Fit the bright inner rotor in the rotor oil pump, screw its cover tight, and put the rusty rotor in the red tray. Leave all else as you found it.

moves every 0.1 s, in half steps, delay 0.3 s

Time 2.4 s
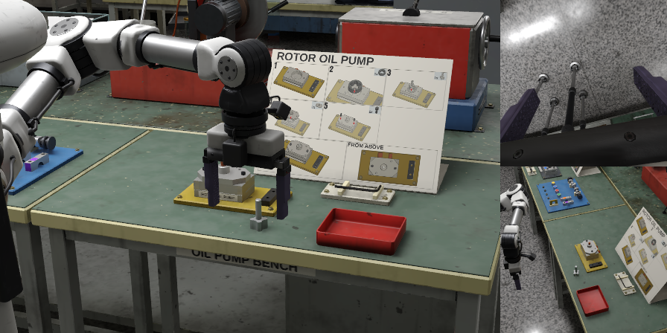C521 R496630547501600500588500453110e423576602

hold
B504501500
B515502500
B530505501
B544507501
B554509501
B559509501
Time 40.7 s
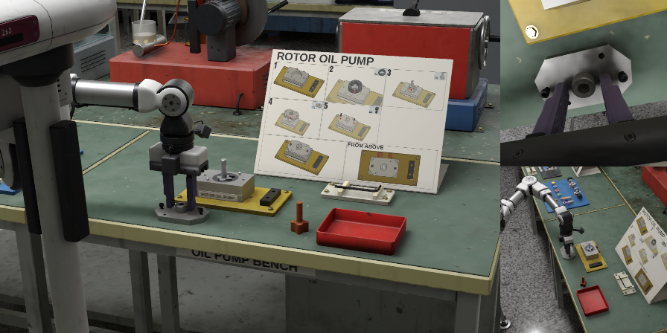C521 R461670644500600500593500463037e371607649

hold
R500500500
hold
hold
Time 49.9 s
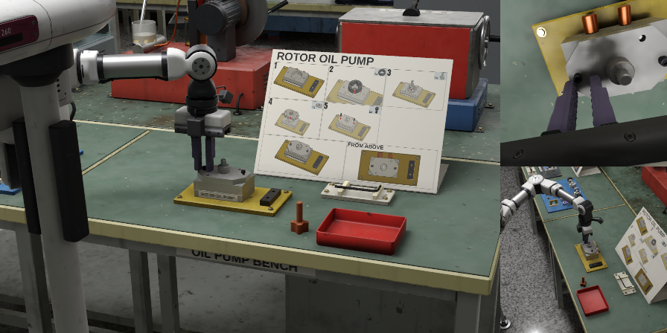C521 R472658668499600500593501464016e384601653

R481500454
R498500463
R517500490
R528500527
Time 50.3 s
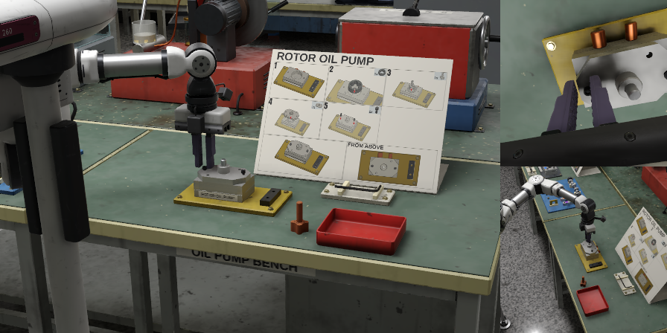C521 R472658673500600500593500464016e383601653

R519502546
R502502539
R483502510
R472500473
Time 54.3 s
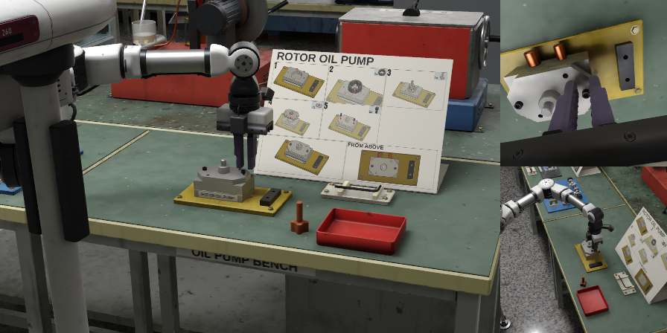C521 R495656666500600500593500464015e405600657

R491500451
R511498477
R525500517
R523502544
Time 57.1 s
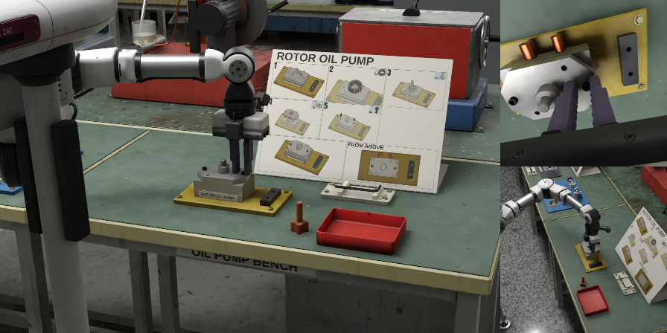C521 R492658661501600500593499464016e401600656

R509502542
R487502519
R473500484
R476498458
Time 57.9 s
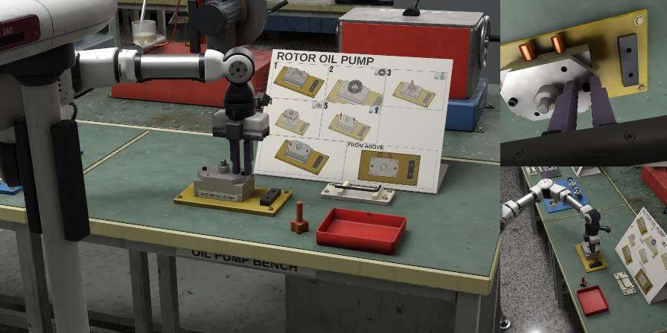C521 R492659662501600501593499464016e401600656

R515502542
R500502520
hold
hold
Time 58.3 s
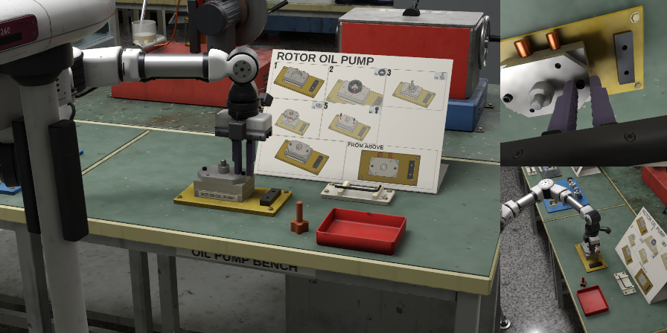C521 R495658663499600500593501464016e405600657

hold
hold
R501480502
R501456502500496500500
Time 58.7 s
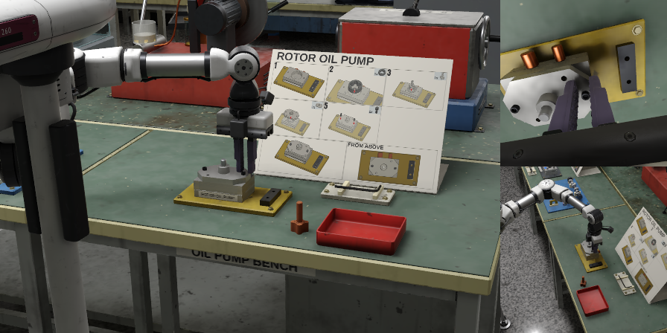C521 R495658665500600500593500463015e405600657

R502438499499482494500
R507436497498468490500
R522448494497464488500
R539470489497466488500
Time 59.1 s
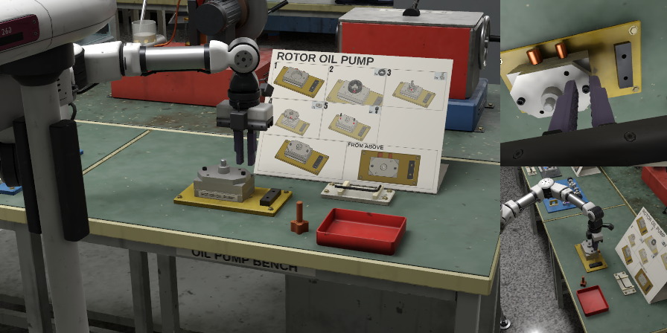C521 R495652666500600500594500466015e405598657

R563490479499460487500
R584502472501452484500
R600508469502444481500
R605510469504438480500
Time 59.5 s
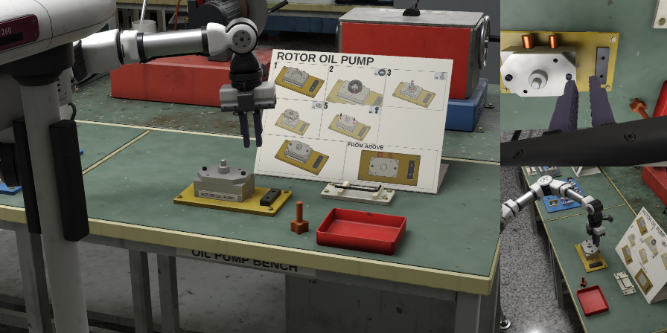C521 R501643664509600499599491491015e404594656

R606510468508436479500e574498492
R606510468510438480500
R604512472511438482500
R600514478514440482500
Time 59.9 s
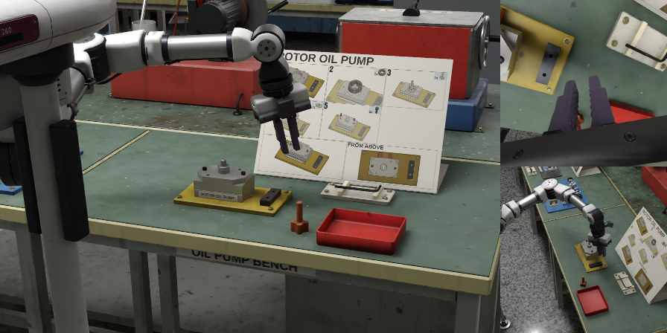C521 R522645657521597507592478532015e417593655

R585526489515446484500
R567538502515450489500
R547554520514452491500
R530562532514456491500
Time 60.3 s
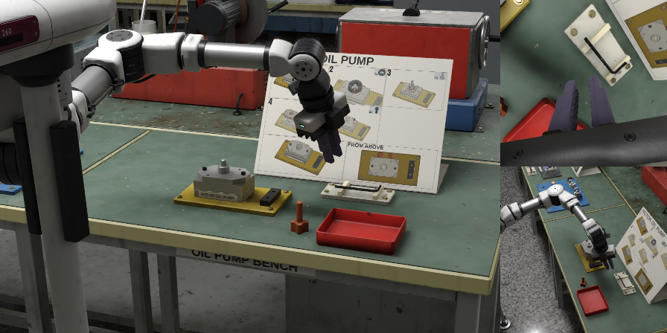C521 R543647652526593526567463565015e435592651

R514554531513464494500
R507538523511474495500
R501520513
R500506504502496499500
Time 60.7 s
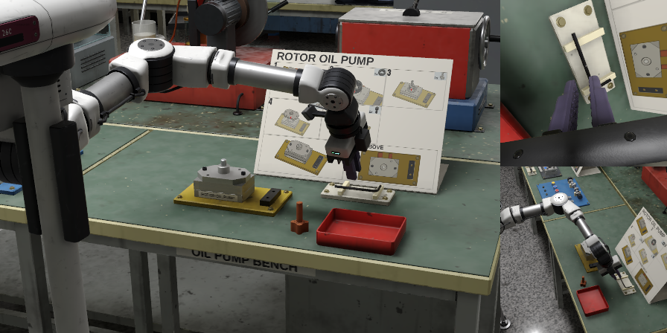C521 R552658656521588542539453579015e450595646

hold
hold
R503512507
R506524513
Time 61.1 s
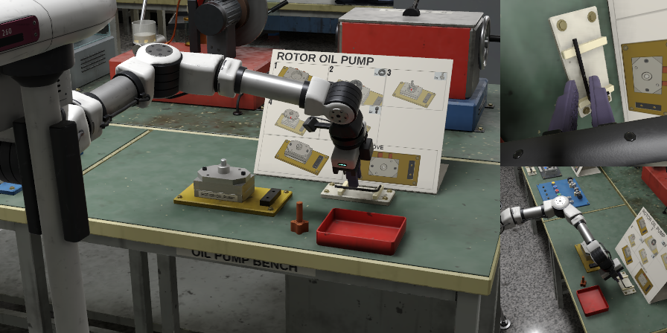C521 R553662658518587546532450581015e453598645

R506528513
R505526511
R505522511
R504518509
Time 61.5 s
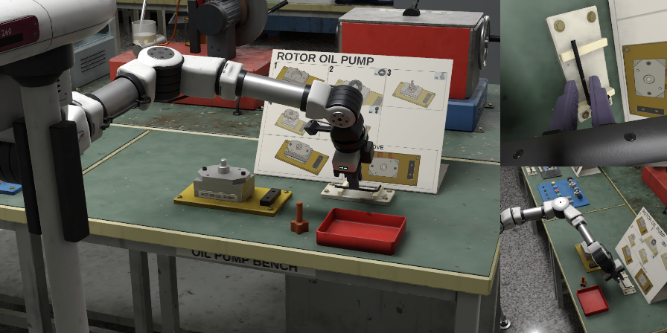C521 R553665660518587546532450581015e454599645

R503510505
hold
R501504502500498500485
hold
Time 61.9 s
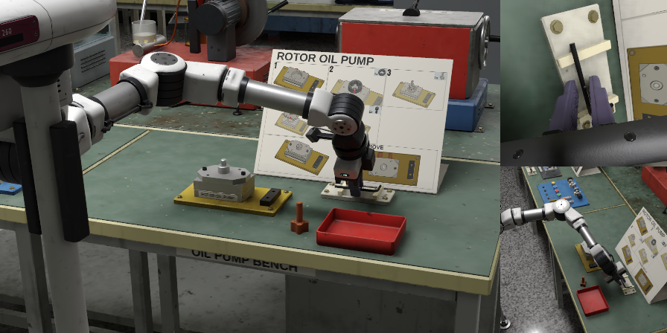C521 R554669662518587546532450581015e455602644

hold
hold
hold
hold
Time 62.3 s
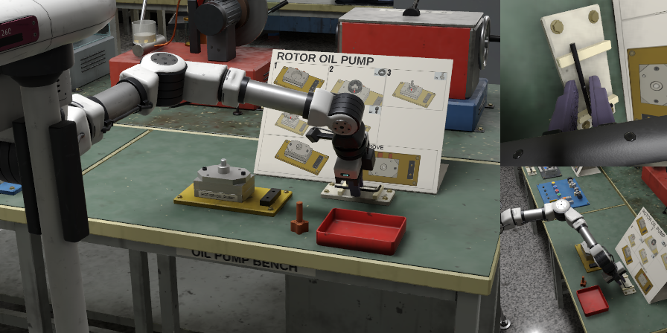C521 R554669662518587546531450581015e455602644

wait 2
R495484489
R490464478495494503500
R483438464477470507500
R476424449459446510500
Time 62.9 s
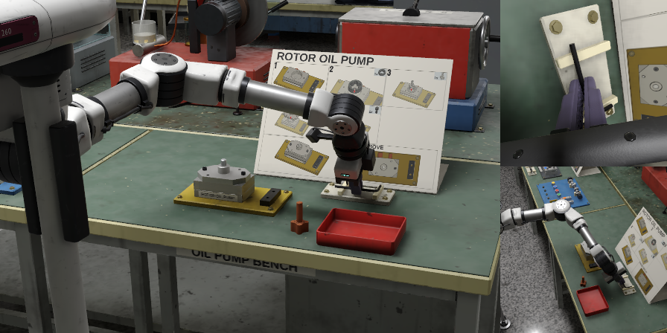C521 R554669662518587547531450581004e455602644

R469420442449434508500
R461424445448432502500
R449438457450436497500
R436454472452440492500
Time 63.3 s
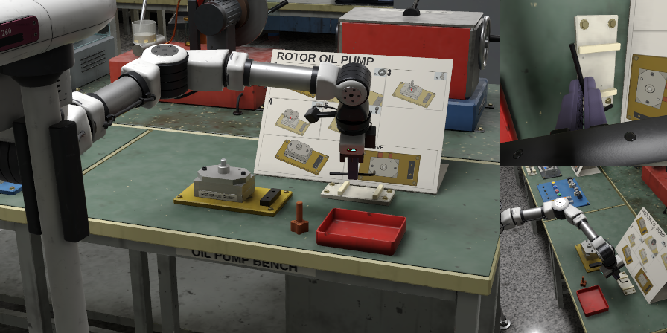C521 R550656653504595531510469594004e457598643

R419476487450436483500
R407488495449430475500
R402494502450426468500e321568557
R404492507454424462500e303584537
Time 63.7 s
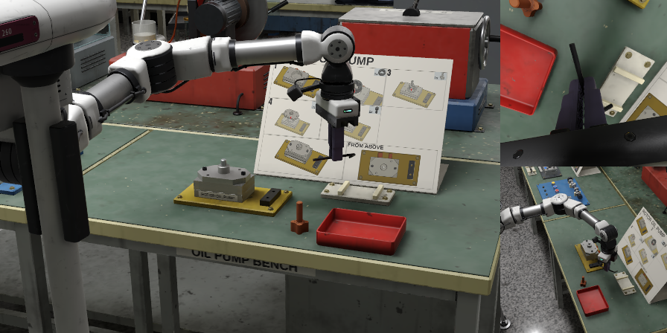C521 R539644645502600497466504594004e450596646

R406492511459424455500
R407490514466426450500
R408488516474428448500
R415490517481434449500
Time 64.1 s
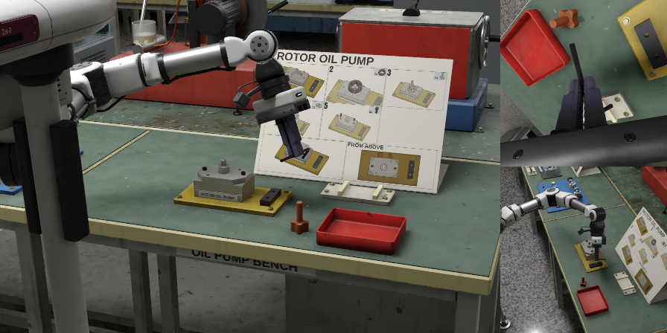C521 R519643646535590473431544557004e415608657

R434500515489446457500
R456512514493458466500
R476522509497468475500
R490524507500476480500
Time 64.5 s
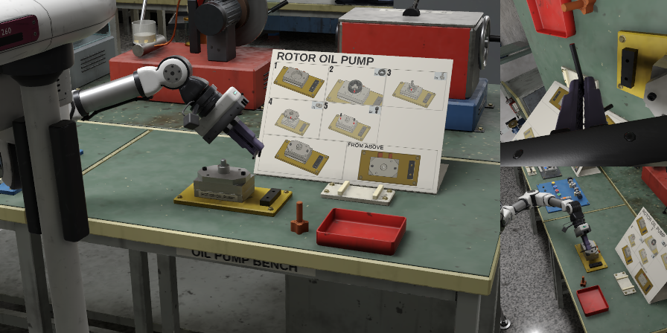C521 R500641650575565488436576512004e374628649

R497516504501486488500
hold
R500502500
hold
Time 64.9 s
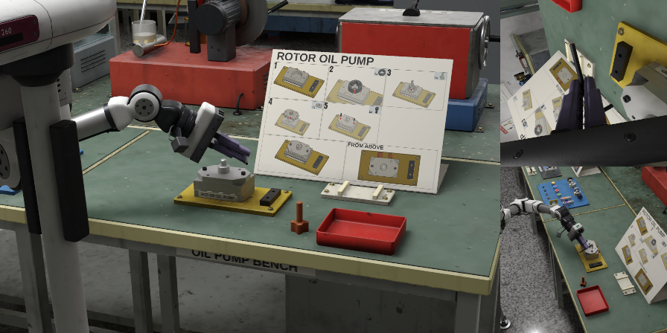C521 R496646652586550504450586498004e360642636

R500502500
R497510499
R496520497
R496518497
R499512498
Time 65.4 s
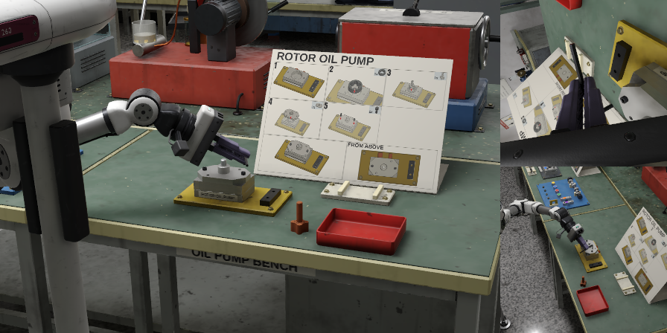C521 R496646652587550505450587497004e359644635

R500508500
R500508500
R500508500
R500508500
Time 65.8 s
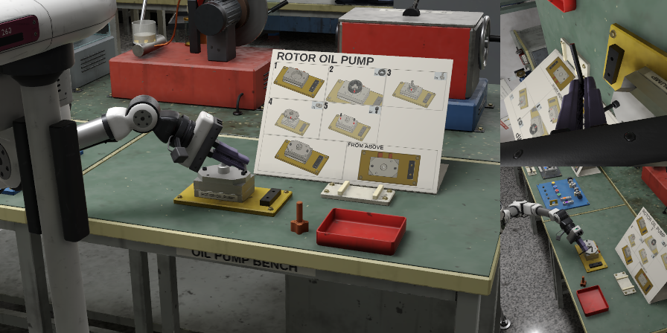C521 R495650651587550505450587497004e359646634

R500506496
hold
R501500493
hold
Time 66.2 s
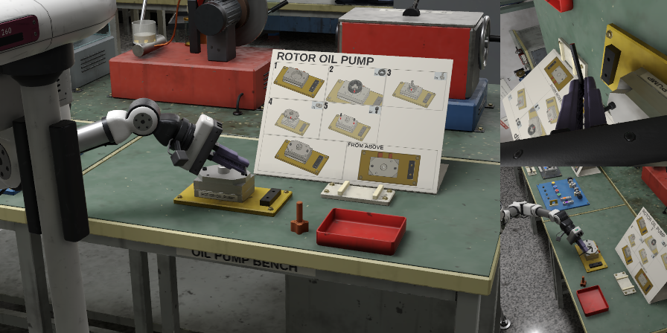C521 R495651652587550505450587498004e358647633

hold
R501502497
R500502500497502499516
hold
hold
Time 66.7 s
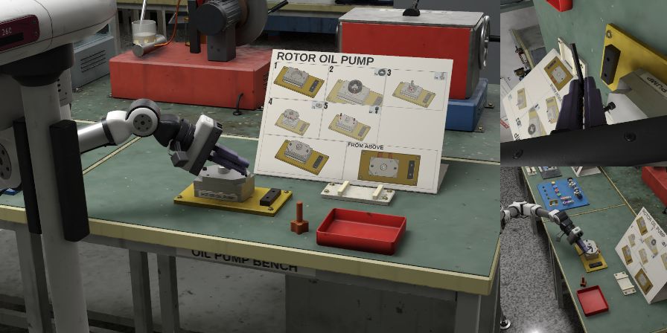C521 R495651651587550506450587498004e358647633

hold
R500500500498500501500
hold
R499500498502500504500
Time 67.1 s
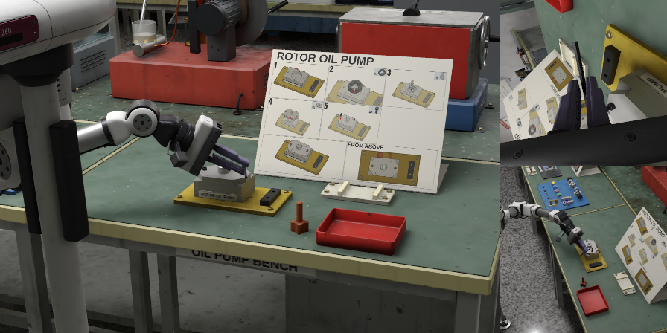C521 R495651651587549505451587498016e358647632

R500506491511498519500
R500510480521498536500
R502512475517496551500
R502512475510494559500
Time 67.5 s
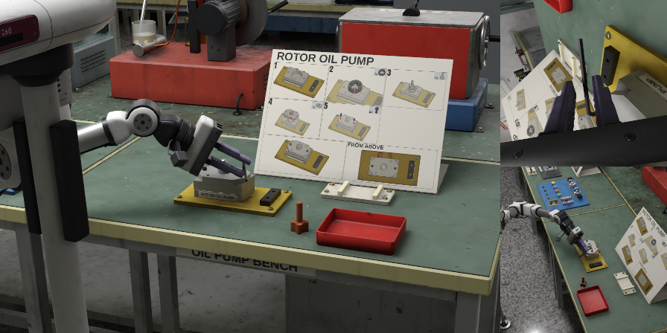C521 R495652651586550505450586498020e358647633

R500510482503492567500
R498508490497490570500
R498504496497490570500
R497502499497490565500
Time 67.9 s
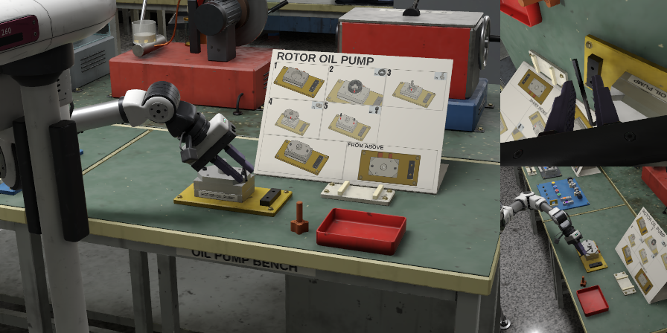C521 R495654647565575514424565505020e369629646

R496500500498492556500
R496500500497494546480
R498500501497496528500
hold
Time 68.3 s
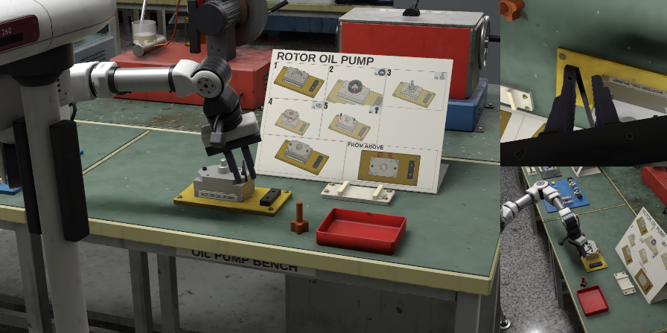C521 R495655645521597516402521498020e395606656

hold
hold
hold
R500500500497500499500
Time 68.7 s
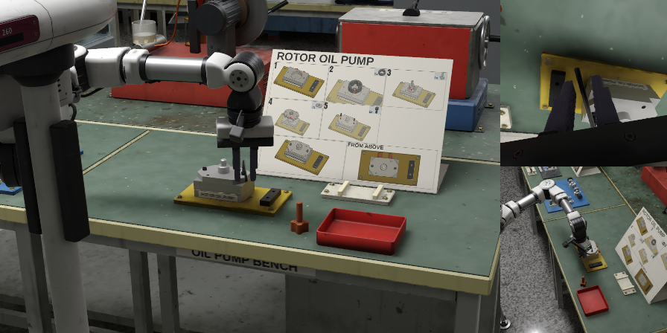C521 R495655645498599514400499494020e407599657

R501492502484500499500
R495486504472506497500
R478490506478538499500
R458496509491572500500
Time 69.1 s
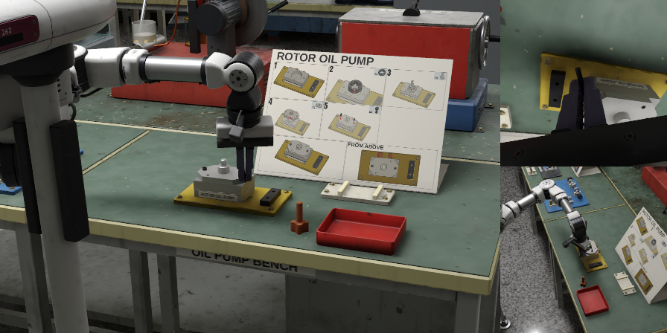C521 R494655645499599514400500494004e407600657

R449500515498588501500
R449502524501590502500e454518495
R455502532501588502500
R460502538500588500500
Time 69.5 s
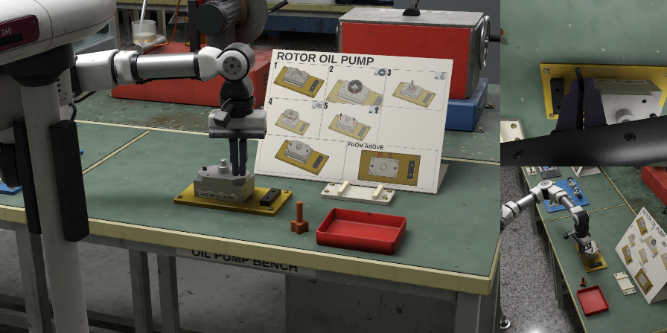C521 R492653646500600500401500512004e400603657

R466502545500586500500
R473502550503584501500
R481502553503580501500
R490502555503578501500
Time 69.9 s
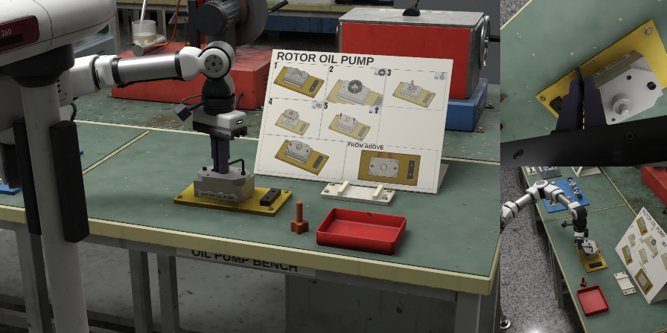C521 R481653651501600499433501574004e391607656

R498502556504576500500
R504502556504576498500
R512502554504574498500
R518502553505572497500e522508505
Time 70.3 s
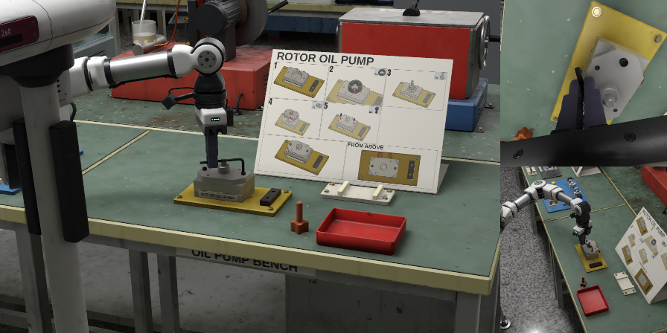C521 R477653660500600498485502599004e388608655

R525502550505568497500
R531502547505566496500
R535502543505566496500
R540502539505564496500
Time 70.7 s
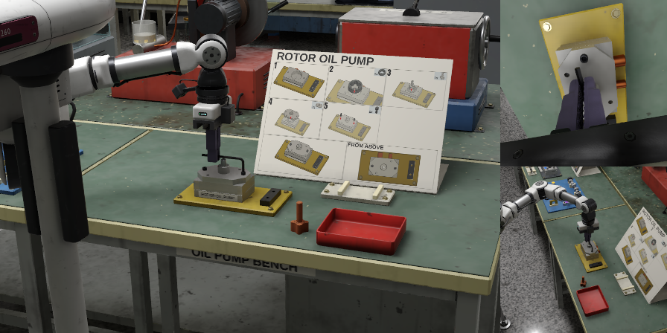C521 R478652668499600498538502593004e391609656

R544502533502560495500
R546502527504558494500
R548502522504558494500
R550502518504556494500
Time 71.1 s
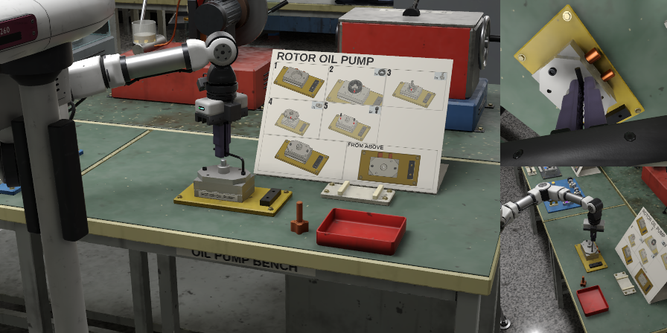C521 R483652675498600498576503565004e397609657

R552502513502554495500
R553502509503552492500
R552502502503552492500
R552502498501548493500
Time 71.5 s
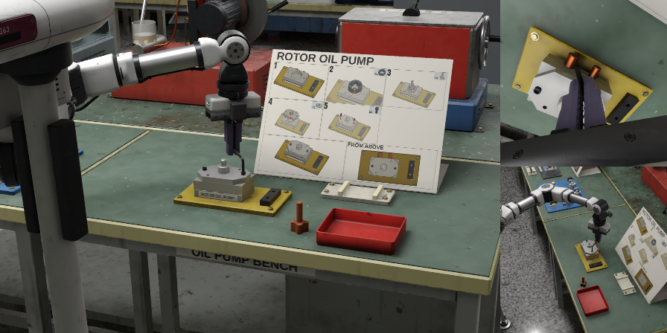C521 R489652678497600499596503529004e404608657

R543502498501532493500
hold
hold
hold
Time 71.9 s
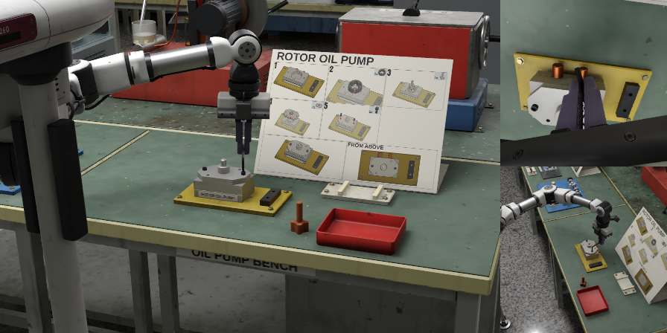C521 R494652679497600499600503494004e410607657

R519500498501498493500
R511500499501494493500
R500500500502486495500
R489498501503478496500e478510499
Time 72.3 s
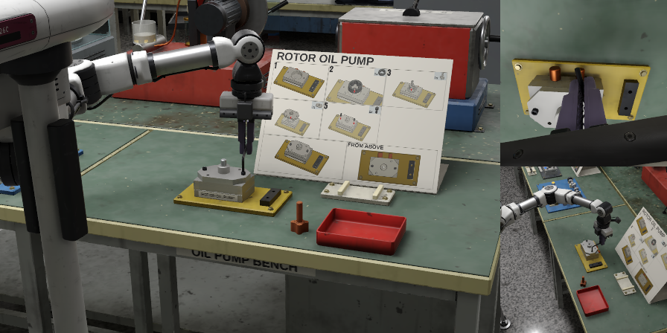C521 R495652679497600500599503489004e410607657

R488496499501478497500
R493494499
R497486499500496500500
R496476500500492500500e497476499
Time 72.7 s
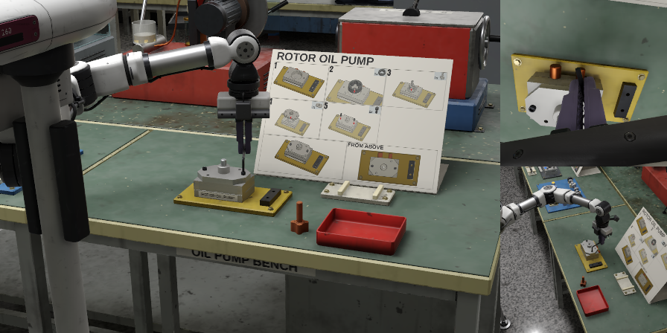C521 R494652679499600500600501498004e407608657

R479468497503460501500e473452495
R458466491503426501500e455450493
R445468481504406503500e447464491
R443470476504402503500
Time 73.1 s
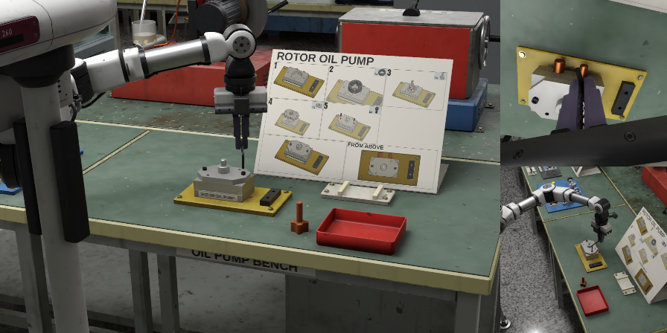C521 R493649679500600500600500505004e406606657

R441480472504404505500
R440490471503404505500
R443496467502402504500
R447498463502402504500
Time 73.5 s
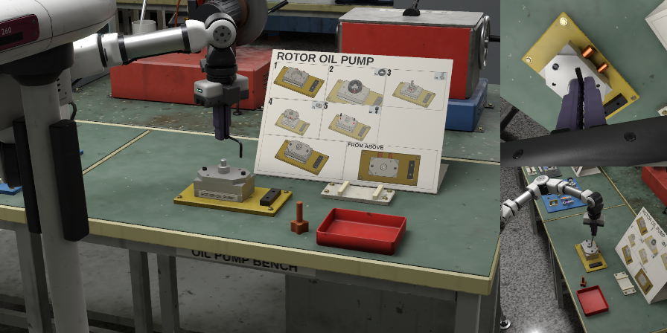C521 R481642675498600503573500569004e396598656

R454496462500404504500
R461496463498404505500
R471498465498402505500
R482498466498402505500
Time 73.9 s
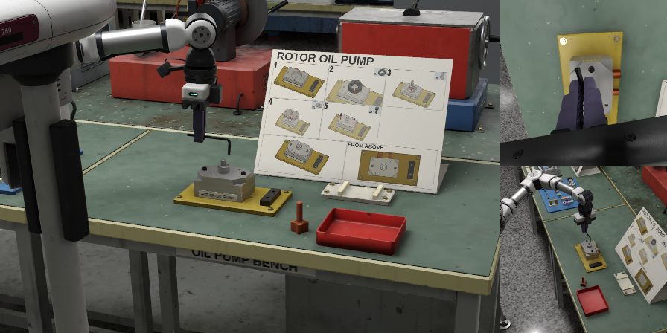C521 R469641667494600501511499599004e385593652

R495498469498402505500
R507500472498404505500
R521508479497404504500e505500502
R532518483496402502500e514508507
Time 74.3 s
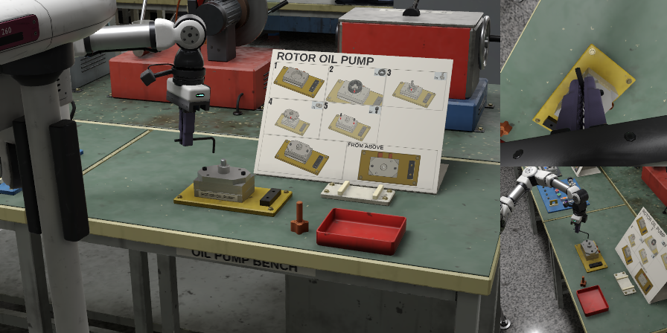C521 R464641661492600495451500587004e379588649

R543524489496402502500e519502507
R546524494498410501500
R530516497498444501500
R511506499500478500500
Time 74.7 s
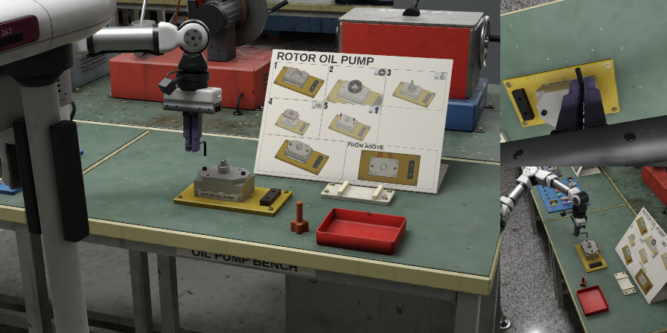C521 R469643656497599488403500526004e380587649

hold
hold
R486504498504522498500
R474510497510542498500
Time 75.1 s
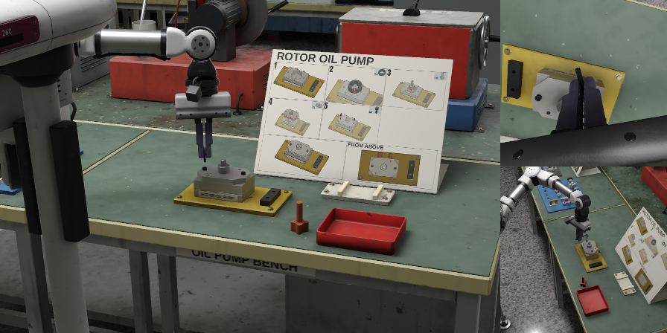C521 R474646655501599486400499492004e384585650

R469512499512550497500
R470512503512550497500
R472514506513550499500
R475512507513548499500
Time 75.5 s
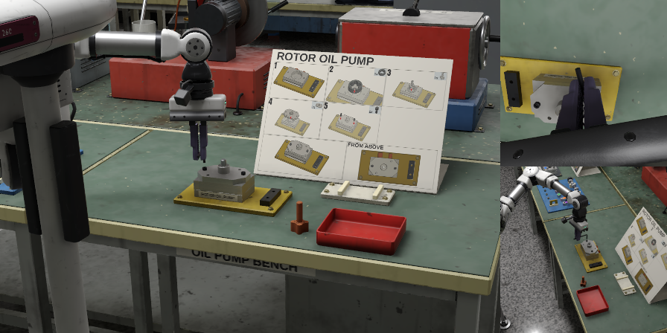C521 R470647655500600491401501511004e381586649

R485510505508530498500
R495508503
R500508500
R500506500500500500500
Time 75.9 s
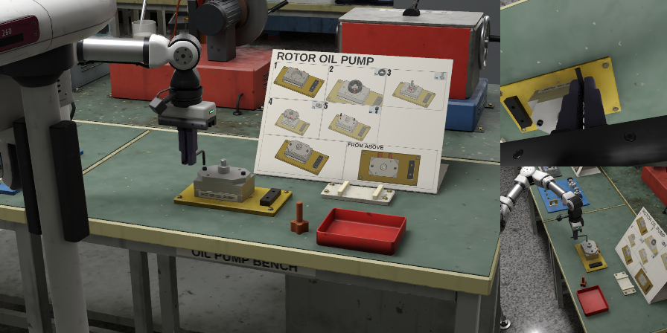C521 R465650656500600500410500544004e375588648

R500506500
R500506500
hold
hold
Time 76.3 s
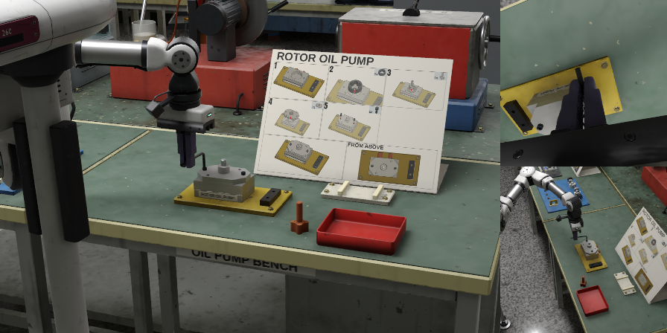C521 R465651656500600500411500546004e374589647

hold
R500502500
R496504502500506500500
R482502513500538500500
R469500528498572501500
